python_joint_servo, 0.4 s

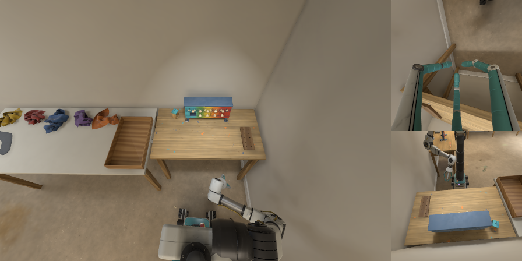R joints 11 35 -69 106 -2 -89 11, 393 -206 756, 31 -32 -89, 54 83 -11, 30, tips 0 -21 200, 19 11 199, -18 11 199. Torso joints 528. Base. Camera 42 -2 2040, 54 4 -84, 8 -100 0
arm.servo_j([0.189, 0.609, -1.199, 1.858, -0.034, -1.552, 0.186])
arm.gripper.move(0.030)
arm.move_thumb(0.000, -0.021, 0.200)
arm.move_index(0.019, 0.011, 0.199)
arm.move_middle(-0.018, 0.011, 0.199)
torso.move(0.528)
base.move(0.000, 0.000, 0.000)

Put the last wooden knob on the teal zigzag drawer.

arm.servo_j([0.117, 0.483, -0.873, 1.595, 0.222, -1.649, 0.575])
arm.move_thumb(0.000, -0.021, 0.199)
arm.move_middle(-0.018, 0.011, 0.200)
